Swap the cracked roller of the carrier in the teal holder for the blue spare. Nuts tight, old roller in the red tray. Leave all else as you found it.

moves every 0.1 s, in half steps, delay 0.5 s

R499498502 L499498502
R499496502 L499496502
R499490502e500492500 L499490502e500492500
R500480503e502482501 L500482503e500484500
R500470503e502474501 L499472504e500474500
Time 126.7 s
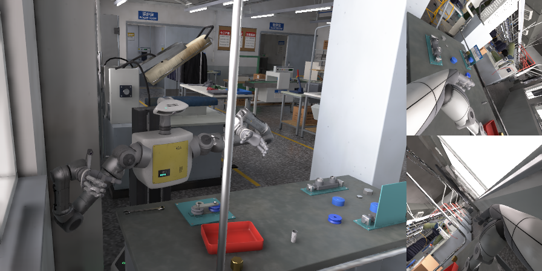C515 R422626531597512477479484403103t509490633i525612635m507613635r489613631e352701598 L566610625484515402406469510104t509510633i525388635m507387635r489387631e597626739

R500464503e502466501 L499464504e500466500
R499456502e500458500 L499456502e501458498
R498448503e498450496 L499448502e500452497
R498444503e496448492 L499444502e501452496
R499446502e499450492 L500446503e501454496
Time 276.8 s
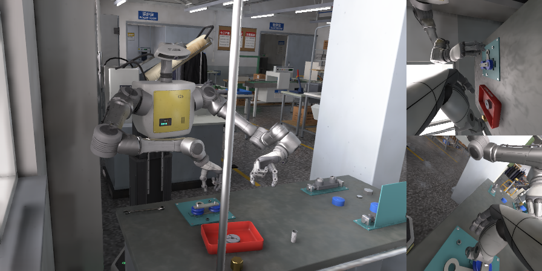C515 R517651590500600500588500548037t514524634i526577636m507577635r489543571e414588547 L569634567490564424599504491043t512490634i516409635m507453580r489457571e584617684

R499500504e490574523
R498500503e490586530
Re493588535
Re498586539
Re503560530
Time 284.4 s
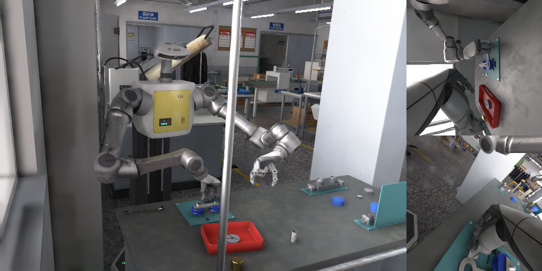C515 R516668593500600500586500551000t518539622i519562624m507547574r489544565e410621561 L569634567490564424599504491043t512490634i516409635m507453580r489457571e584617684

Rm500501498r500501499
hold
hold
R499494502
R499486502
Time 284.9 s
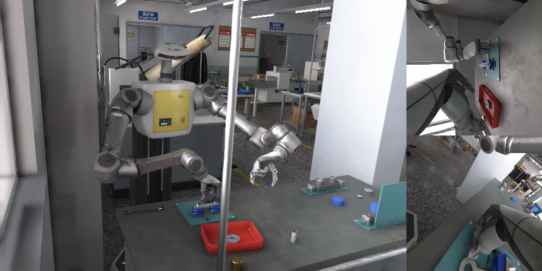C515 R516668593500600500586500551000t518539622i519562624m507547569r489545561e410621561 L569634567490564424599504491043t512490634i516409635m507453580r489457571e584617684

R497472500
R497456500500498500500
R501442496500484500500
R505438484500466500500
R507454465500440500500e545430464
R509476452502418501500e565436474
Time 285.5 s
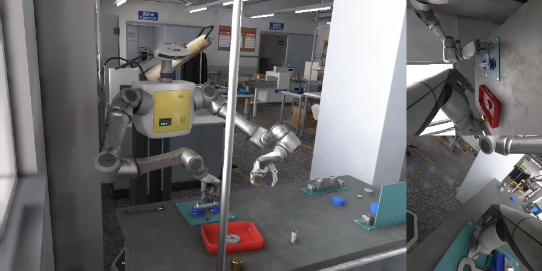C515 R516665593500600500586500551000t518539622i519562624m507548568r489546561e410620561 L569634567490564424599505491043t512490634i516409635m507453580r489457571e584617684

R513488450502406501500
R513490450503404500500
R512494451503404500500
R511494453502406501500
R510498460499418502500
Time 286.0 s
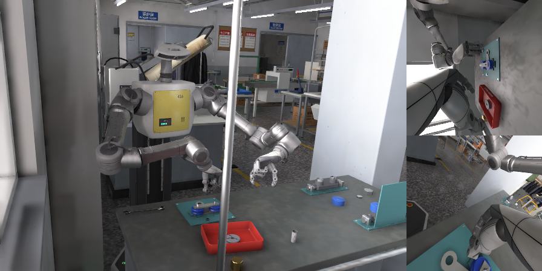C515 R517654586500600499559501581000t518539622i519562624m507548568r489546561e418606553 L569634567490564424599504491043t512490634i516409635m507453580r489457571e584617684

R509502469499436502500
R503508482499462502500
R498512493
R496510499
hold
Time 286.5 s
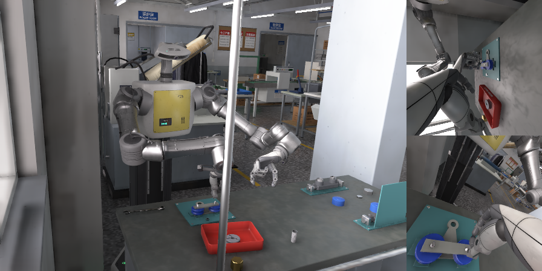C515 R520653575501600501488499599000t518539622i519562624m507548568r489546561e438598554 L569634567490564424599504491043t512490634i516409635m507453580r489457571e584617684

hold
hold
hold
hold
R496500502
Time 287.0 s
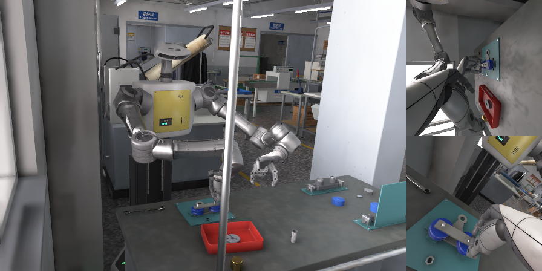C515 R521656571500600500466500594000t518539622i519562624m507548568r489546561e448596557 L569634567490564424599504491043t512490634i516409635m507453580r489457571e584617684

R496502502
R497504500
R497506500
R497506500
R497506500
R497506500
hold
R497500500t500504499i500495498r500501499
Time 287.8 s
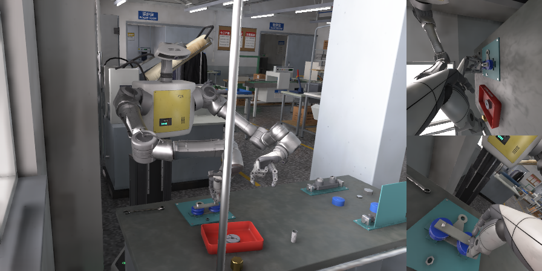C515 R521657571500600500466500594000t518539622i519562624m507548568r489546561e448596557 L569634567490564424599504491043t512490634i516409635m507453580r489457571e584617684

Rt500502500
Rt500502500i501496498
Rt500502500i501495498
Rt500501500i501496499m500500501r500499501
Rt499496501i500500499m500499505r500498505
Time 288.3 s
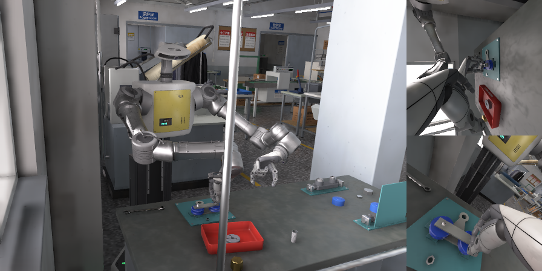C515 R521658571500600500466500594000t519545620i520560623m507548568r489546561e448597557 L569633567490564424599504491043t512490634i516409635m507453580r489457571e584617684

Rt498492501i499505500m500501508r500499506
Rt499490502i499506501m500499510r500497508
Rt499492501i499505500r500498507
Rt499494501i500502500r500499505
Rt500498500m500500502
Rt500501500
Rt500501500
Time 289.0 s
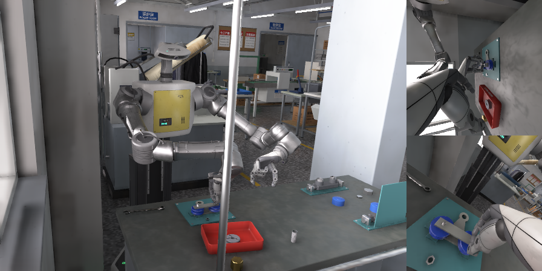C515 R521658571500600500466500594000t518541621i519563623m507548574r489545565e448597557 L569634567490564424599505491043t512490634i516409635m507453580r489457571e584617684

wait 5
R499500502
hold
hold
R497498500
hold
hold
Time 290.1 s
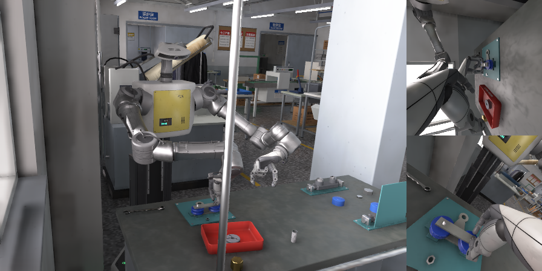C515 R521658571500600500466500594005t517535622i519566623m507547580r489543571e448597558 L569634567490564424599505491043t512490634i516409635m507453580r489457571e584617684

hold
Rt501503500i500497500
R497498500t501505500i500496500
R497498500500502500500i500496500
R497498500500504500500t501505500i500495500
Rt501505500i500501500
R497500500500506500500t500501499i500498499
R497500500500516500500t500505498i501494497m500500498r500500498
R496500502500528500500t500505498i501493497m500500496r500500497
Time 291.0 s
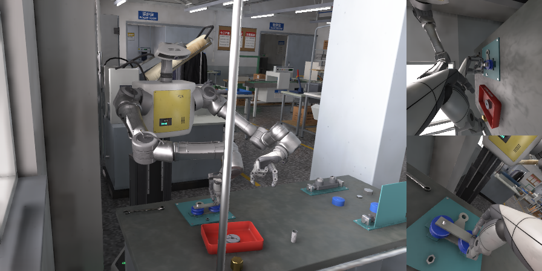C515 R521658571500600500466500594000t518539622i519563624m507547580r489543571e448597558 L569634567490564424599505491043t512490634i516409635m507453580r489457571e584617684

R496498502498548499500t500506498i501492497r500500497e458508486
R496498502498570499500t501508497m500500496r500500497
R496500502501590498500t501509497i502491496m500500497r500500497
R496500502501600498500t501510496i502490495m500500497r500500497
R496500502498606499500t501510496m500500497r500500497
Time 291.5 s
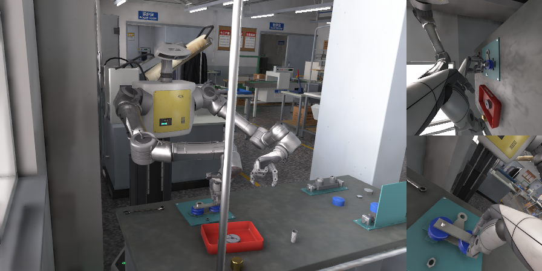C515 R521658571499600500478500597000t518540622i519563624m507547578r489543570e445598557 L569634567490564424599505491043t512490634i516409635m507453580r489457571e584617684

R498500503498608499500
R498500503500608497500t501510496m500500497r500501497
R499500502500606497500
R499500502500606497500t501510496m500500497r500501498e455570536
R499500502500608497500
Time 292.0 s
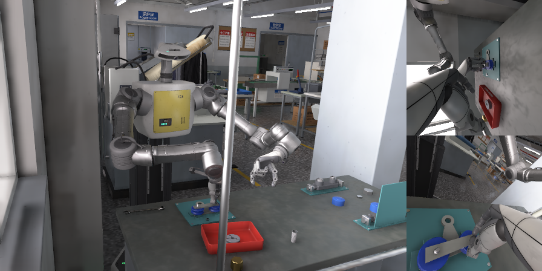C515 R521658571499600499553501585000t518540623i519563624m507547573r489544565e424603553 L569633567490564424599504491043t512490634i516409635m507453580r489457571e584617684

R499500502500608497500t501510496m500501498r500501499
R500500503498608499500
R500500503497608500500
R500502503497606500500t501510496m500501500r500501499
R500502503497596500500
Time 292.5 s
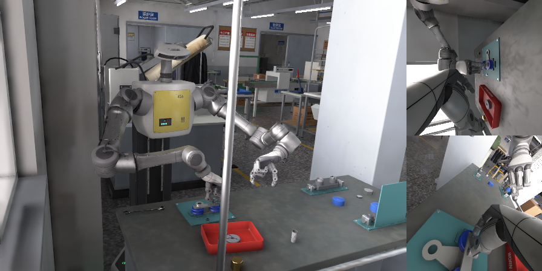C515 R521658572499600500600501506000t518540623i519563624m507547569r489545562e409617559 L569633567490564424599504491043t512490634i516409635m507453580r489457571e584617684

R500500503497584500500
R499500502497564500500
R499500502497542500500
R499500502499522502500
hold
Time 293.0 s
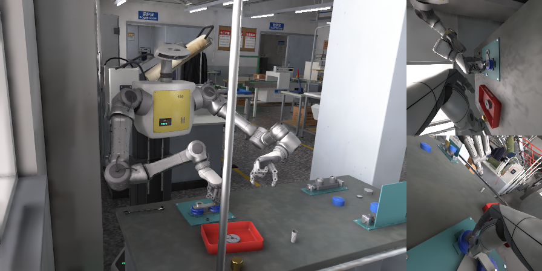C515 R521658572500600501564501423000t518540623i519563624m507549568r489546560e422637576 L569633567490564424599504491043t512490634i516409635m507453580r489457571e584617684

hold
R499500502500498500500t501508497i501492497
R499500502500494500500t500503499i500497499
R496500502500484500500t500499500i500501500
R496500502500468500500
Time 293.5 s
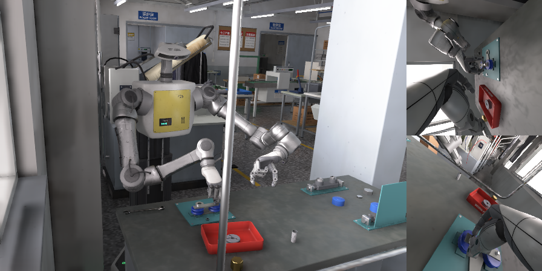C515 R521658572500600500535500406000t518540622i519563624m507549568r489546560e430641583 L569634567490564424599504491043t512490634i516409635m507453580r489457571e584617684

R497498500500442500500t500498500i500501500e448474456
R497496500500418500500i500501500
R496494499501398498500t500497500i500503500
R494494498503384500500t500497500i500502500m500500501r500499501
R496494499503378500500m500499505r500498505
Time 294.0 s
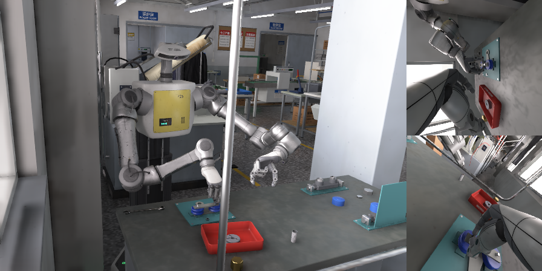C515 R521659572500600500546500411000t518540622i519564624m507549568r489546560e428640581 L569634567490564424599505491043t512490634i516409635m507453580r489457571e584617684

R498494499504376498500m500498508r500497507
R498494499504376498500m500498508r500498507
R498492499504378498500m499500506r500499506
R498492499506378499500m499500504r500500504
R500492500506376499500
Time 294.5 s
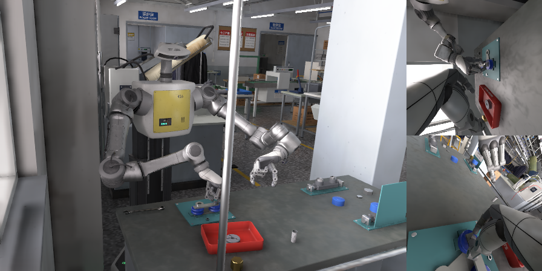C515 R521658572498600499598502483005t517536622i519566624m507548570r489545562e411624563 L569633567490564424599504491043t512490634i516409635m507453580r489457571e584617684

R502494501506376499500
R500496503503378500500
R500496503502388501500m500501501
R499498502500402503500
R499500502500428503500
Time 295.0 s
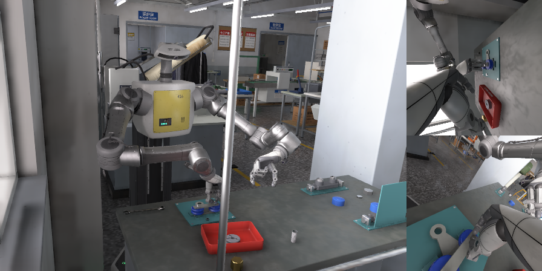C515 R520658571500600499560501580004t517536622i519567624m506546579r489543571e421600551 L569634567490564424599504491043t512490634i516409635m507453580r489457571e584617684

R499500502499452502500
R497500500499476502500
R497498500499492502500
hold
hold
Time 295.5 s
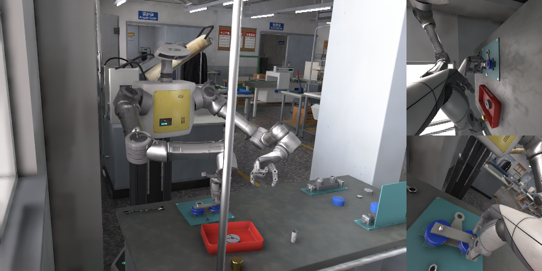C515 R521659571501600501473500596005t517536622i519567624m506547580r489543571e446596556 L569634567490564424599504491043t512490634i516409635m507453580r489457571e584617684

Rt501502500i500498500
R497498500500502500500t501505500i500495500
Rt501505500i500494500
R497500500500506500500t501505500i500494500
R496498502500516500500t501505500i500499499
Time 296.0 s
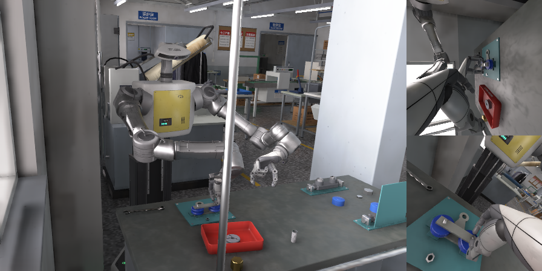C515 R521659571500600500463500593005t517536622i519567624m506547580r489543571e449595557 L569634567490564424599504491043t512490634i516409635m507453580r489457571e584617684

R496500502500528500500t500504498i501496497m500500499
R496502502500550500500t500506497i501494496m500500497r500501498
R496500502498572499500t500505498i501493497m500500496r500500497
R496500502498590499500t500506498i501493497r500500497e416516479
R496500502501602498500t500507497i501492497m500500497r500500497
R496500502501608498500t501508497i502491497m500500497r500500497
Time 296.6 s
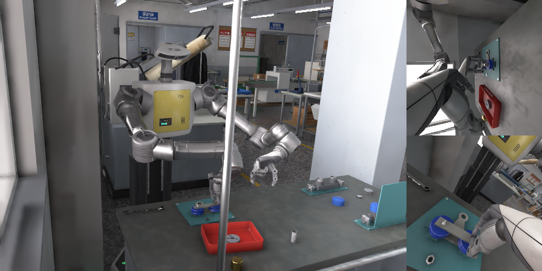C515 R521658571500600500471500596000t518541623i519563625m506547580r489543571e446596556 L569634567490564424599505491043t512490634i516409635m507453580r489457571e584617684

R496500502501608498500t501509497i502491496m500500497r500500497
R498500503500608497500t501510496i502490495m500500497r500501497
R498500503500608497500t501511496i501489495m500500497r500501497
R498500503500608497500e452572534
R499500504500608497500t501511496m500500497r500501498
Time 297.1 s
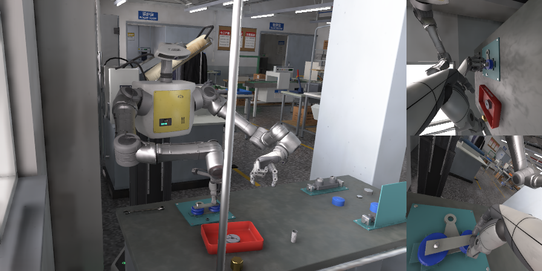C515 R521659572499600499533501594000t518540623i519563624m507547576r489544567e430599552 L569634567490564424599505491043t512490634i516409635m507453580r489457571e584617684

R499502504498608499500
R500502503498608499500
R500502503498610499500t501511496m500501499r500501499
R499502504497608500500
R499502504497598500500
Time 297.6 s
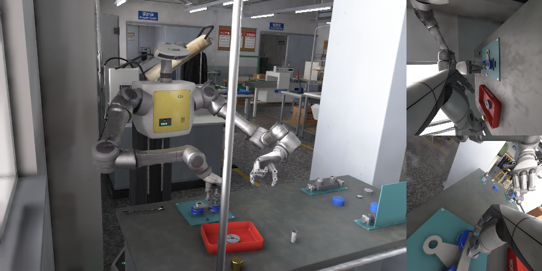C515 R521658572499600500596501526000t518540623i519563624m507547571r489545563e410609554 L569633567490564424599505491043t512490634i516409635m507453580r489457571e584617684

R500502503497586500500t501511495
R500502503499564502500
R500502503499542502500
R499502502499522502500
hold
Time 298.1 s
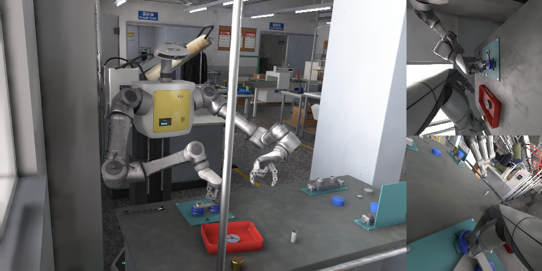C515 R521658572500600501570501429000t518540623i519563625m507548568r489546561e421635574 L569634567490564424599504491043t512490634i516409635m507453580r489457571e584616684

Rt501511496
hold
R497498500500500500500
hold
hold
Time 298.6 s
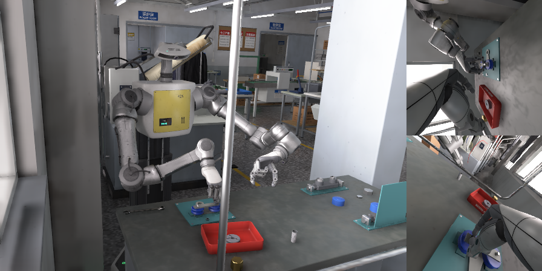C515 R521659572500600500535500406000t518540623i519563624m507548568r489546561e430639581 L569634567490564424599504491043t512490634i516409635m507453580r489457571e584616684

Rt501511496
Rt501509496i502491495
R497500500t501504498i501496498
R497502500500496500500t500499500i500501500
R497500500500486500500
R496500502500472500500t500499500
R496498502500448500500t500498500i500502500
R497496500500424500500t499497500i499503500e434462445
R496494499501400498500t499496500i499504500
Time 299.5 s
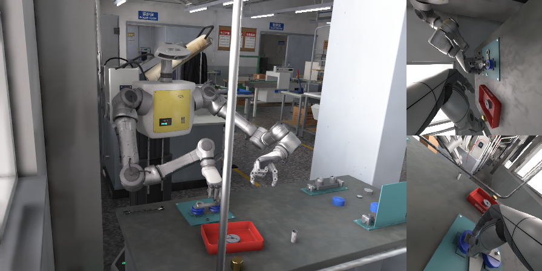C515 R521659572500600500535500406000t518540623i519563624m507548568r489546561e430639581 L569634567490564424599505491043t512490634i516409635m507453580r489457571e584617684

R496494499503384500500i500502500m500500502r500499502
R496494499503378500500m500499506r500498505
R498494499504378498500i500499500m500500506r500499506
R498494499504380498500m500500507r500499506
R500494500504380498500t500501500m500500506r500499505
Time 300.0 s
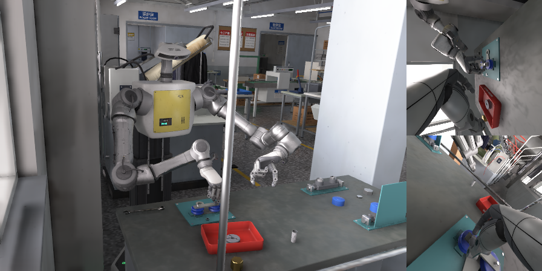C515 R521659572499600499573500431003t517537623i518566624m507548568r489546561e417632570 L569634567490564424599505491043t512490634i516409635m507453580r489457571e584617684

R500494500504382498500i500499499m500499504r500499504
R500494500506382499500m500500502e584448486
R499494502504380501500m500500502
R500494503504378501500
R500496503502384501500
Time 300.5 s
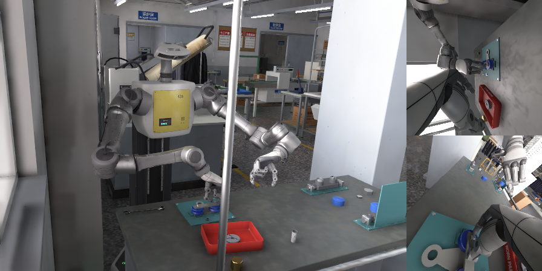C515 R521658572499600498595502532006t517535623i518567625m507548576r489544568e412606553 L569634567490564424599504491043t512490634i516409635m507453580r489457571e584617684

R500498503502394501500
R500500503500416503500
R499500502500442503500
R496500502499466502500
R497498500499486502500
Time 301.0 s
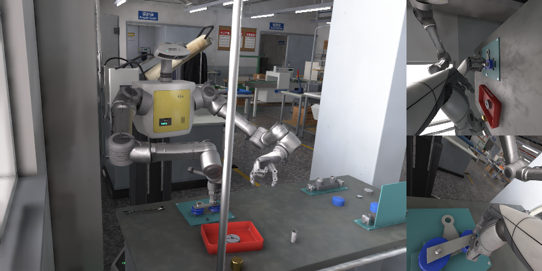C515 R521658571501600499528501596005t517536623i518567624m507547580r489544571e430597552 L569634567490564424599504491043t512490634i516409635m507453580r489457571e584616684

hold
hold
Rt500501500
Rt501505500i501496500
R498498503500502500500t501506500i501495500
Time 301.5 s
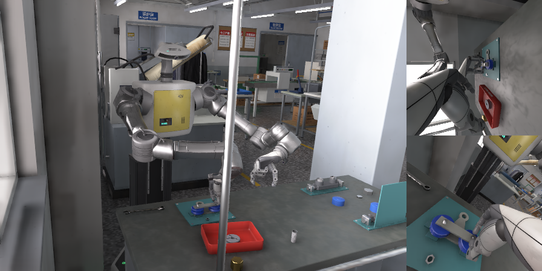C515 R521659571501600500463500593004t517536623i518567624m507547580r489544571e449595557 L569634567490564424599504491043t512490634i516409635m507453580r489457571e584616684

R498498503500504500500t501506500i500495500
R497500500500506500500t500501500
R497500500500514500500t500505498i500497498m500500499
R496500502500528500500t501506497i501495497m500500497r500500498e480504493
R496500502498550499500t501507497i501494497m500500496r500500497
